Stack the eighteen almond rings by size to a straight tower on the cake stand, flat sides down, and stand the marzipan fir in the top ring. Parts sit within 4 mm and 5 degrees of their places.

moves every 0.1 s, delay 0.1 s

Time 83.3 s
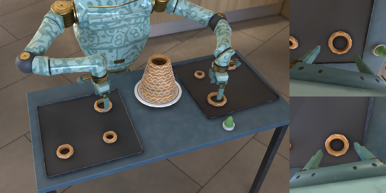C544 R447766522500600500452500588100e376706517 L583762535499600501510501401108e589710606

L503509498500497499500
L501504500
L501501501499499500500
hold
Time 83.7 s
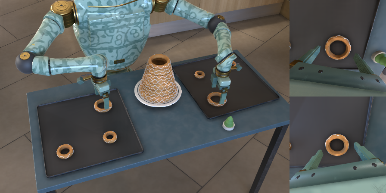C544 R447766522500600500452500587100e376706517 L585767534500600501515501401108e588712606

L499499500500500500500
hold
hold
L500505500
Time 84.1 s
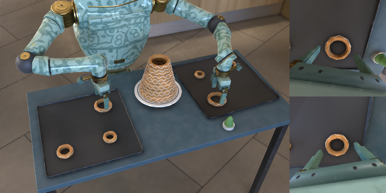C544 R447766522500600500452500587100e376706517 L585767534500600501516501401108e588712606

L500510500
L500512500
L501512500499500499500
L500511501
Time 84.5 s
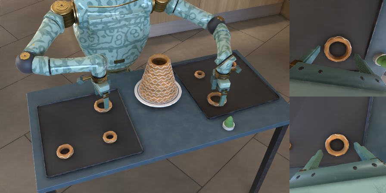C544 R447766522500600500452500587100e376706517 L585771534500600501516501401108e587714606

L500508500
L499504500
L499502500
hold
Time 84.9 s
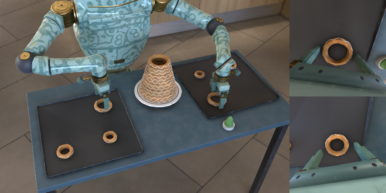C544 R447766522500600500452500587100e376706517 L585775534500600500516500401108e587716606

L500500501
L500499501500500500492
hold
L500499500
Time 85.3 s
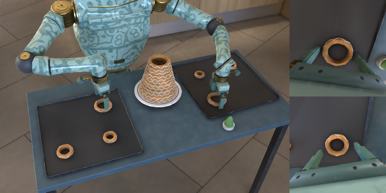C544 R447766522500600500452500587100e376706517 L585775534501600500516500401099e587716606

L500500500500500500492
hold
L500499501500500500492
hold
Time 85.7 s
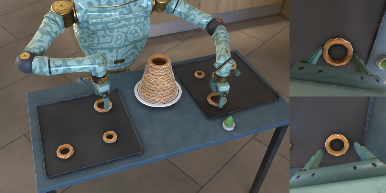C544 R447766522500600500452500587100e376706517 L585775534501600500516500401091e587716606

hold
L500499500500500500492
L500494500
L499487500500500500492
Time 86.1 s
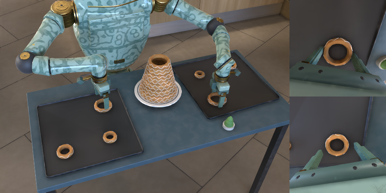C544 R447766522500600500452500587100e376706517 L585775534500600501516501401088e587716606

L497477501
L495469502
L490461502
L485455503
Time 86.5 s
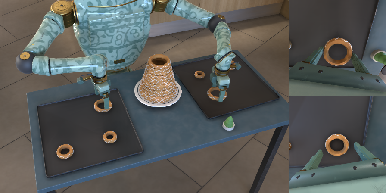C544 R447766522500600500452500587100e376706517 L584764534501600500516500401087e588712606

L480453503
L476454504
L472457504
L469459504
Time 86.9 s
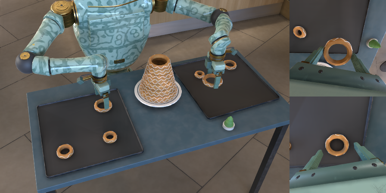C544 R447766522500600500452500588100e376706517 L575744535501600500516500401087e590703605

L466461505
L464463505
L461466505
L459469505
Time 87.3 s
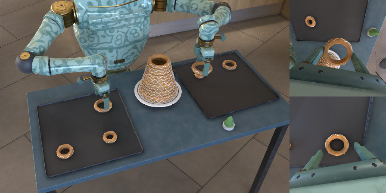C544 R447766522500600500452500587100e376706517 L560728536501600500516499401087e590693601

L456472505
L454476505
L452481506e487483478
L451487506
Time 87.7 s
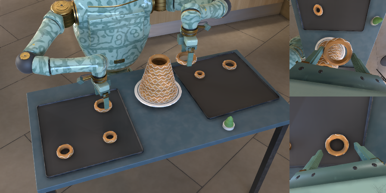C544 R447766522500600500452500587100e376706517 L541717538501600500516500401087e586682593

L451494506
L454499505
L462503504
L470505503
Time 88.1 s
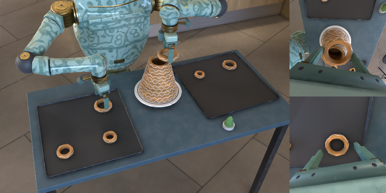C544 R447766522500600500452500587100e376706517 L521715540501600500516500401087e579677583

L481504503
L490502502
L496501501
hold
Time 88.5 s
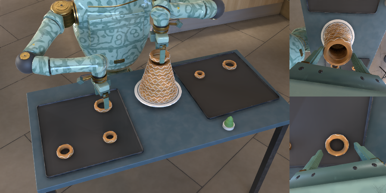C544 R447766522500600500452500587100e376706517 L514716541500600500516500401087e575676578

hold
hold
R500504500 L500502500
R501510499 L500505500
R501513499500499500500 L499506500
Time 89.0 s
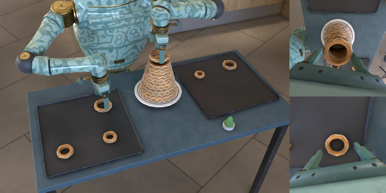C544 R447767522500600500452500587100e376707517 L513717541500600500516500401087e575676578

R501513500 L500506500500500499500
R501511500 L500505500
R500508500 L500503501
R500505500 L500501501
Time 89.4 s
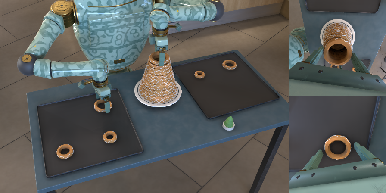C544 R448773521500600500451500587100e376710518 L513720541501600500516500401087e574678577

hold
R500501501 L499500500
R500500501500500500492 L499500500500500500516
hold
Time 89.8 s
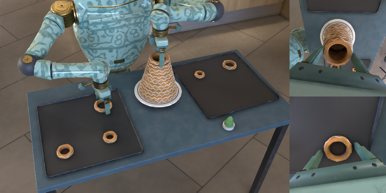C544 R448774521500600500451500587100e376710518 L513720541501600500516500401087e574678577

R500499500500500500492
hold
R499499500499500499492
hold
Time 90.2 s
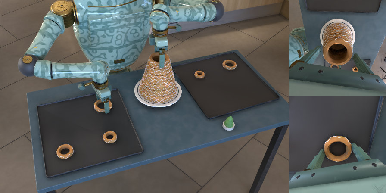C544 R448774521499600500451500587084e377710518 L513720541501600500516500401103e574678577

R500499501500500500492 L500498501
R500494501 L500494501
R500487500 L500487501e499494500
R501478501 L500477501
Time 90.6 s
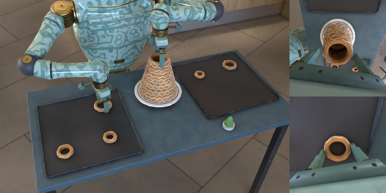C544 R448773521500600500451500587078e376710518 L513719541501600500516500401103e574678577

R504470502500500500492 L503471502
R509461503 L518481512
R514455505 L535495523
R519454507 L544505528
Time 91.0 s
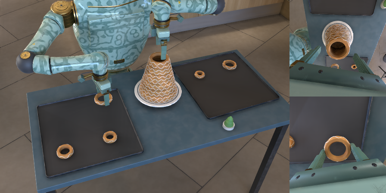C544 R450761522501600499451501587077e378704516 L516710543501600500516500401103e576672581

R522455507 L545510528500500500492
R524457507 L543514527e526522546
R526458508 L542516527501500500497
R529460509 L543518527
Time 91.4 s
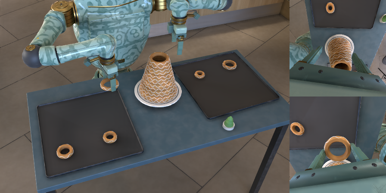C544 R459741524500600500451501587077e388694512 L535713554500600499516499401095e588678600

R531462510 L543519527
R534464511 L542520527500500500500
R536466512500500500500 L541521526
R538470512 L540521525
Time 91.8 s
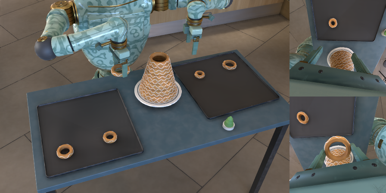C544 R473724528500600500451500587077e404683511 L554722566500600500516500401092e594686624

R540473512 L540522525
R543478513 L540523525
R544484514 L539523524
R545491514 L539524524
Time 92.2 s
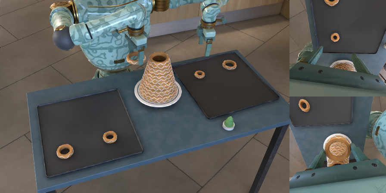C544 R490712534499600500451500587077e423674515 L572732577500600500516500401092e593688645

R543497513 L539526524
R536503511 L538527523499500500500
R527505508 L537527522e490499523
R517505504 L536528522e492502517
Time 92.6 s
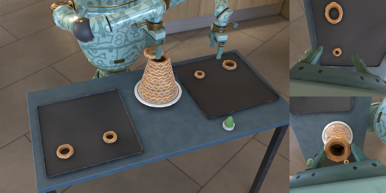C544 R508711539499600500451500587077e440671523 L589743587500600500515500401092e588686660

R509503502 L536530522e494503512
R503501501 L533531520
L530530518
L524527514500499499500
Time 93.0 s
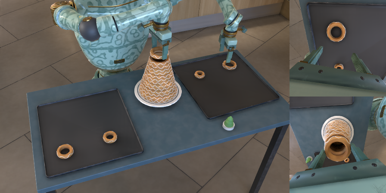C544 R514712541500600499451501587077e444671526 L605756597500600500515500401092e585687665

L517522510
L510515506
L505508502
hold
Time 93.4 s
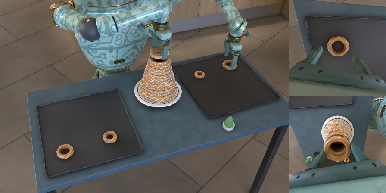C544 R514712541500600499451501587077e444672526 L613766602500600501516501401092e585688665

L500500500
hold
hold
R500502500501500501500 L501504501
R500505500 L501508501
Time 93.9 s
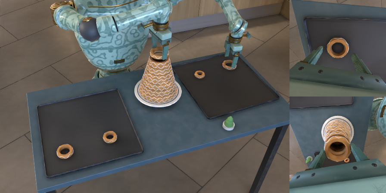C544 R514712541500600499451501587077e444672526 L614767602500600501516501401092e586688665

R500507500501500500500 L501511500
R500507500501500500500 L501511500500501500500
R499505500 L500510501
R500503501 L500507501
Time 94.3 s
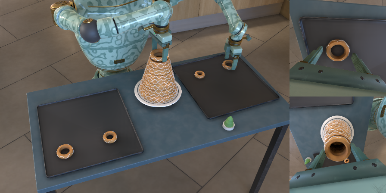C544 R514715540499600501451499587077e445673525 L614772602500600501515501401092e586688663

L500504500
R500500500 L499502500
R499500500
hold
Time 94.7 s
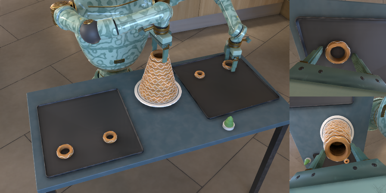C544 R514716541499600501451499587077e445674525 L614774602500600501515501401092e587689662

hold
R500499500500500500518 L500499500500500500492
hold
L500500500500500500492
